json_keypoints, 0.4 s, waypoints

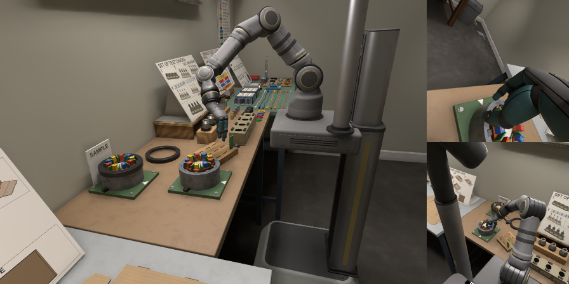R 318 331 954, -3 10 -99, -60 80 9, 13, tips 13 21 105, 13 58 106, 6 36 59. Base. Camera 76 1114 1274, 30 -87 -38, -95 -31 -5
{"arm": {"points": [321.6, 319.7, 1073.5, 328.1, 318.4, 952.6, 308.6, 344.4, 955.6], "thumb": [12.9, 21.5, 104.7], "index": [12.9, 57.6, 105.5], "middle": [5.8, 35.8, 58.9]}, "base": [0.0, 0.0, 0.000]}

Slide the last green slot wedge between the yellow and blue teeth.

{"arm": {"points": [342.8, 234.6, 1055.9, 340.6, 197.6, 940.6, 311.1, 212.6, 941.0], "thumb": [12.8, 21.0, 104.7], "index": [12.9, 57.5, 105.5], "middle": [5.1, 36.0, 61.6]}, "base": [0.0, -0.1, 0.000]}
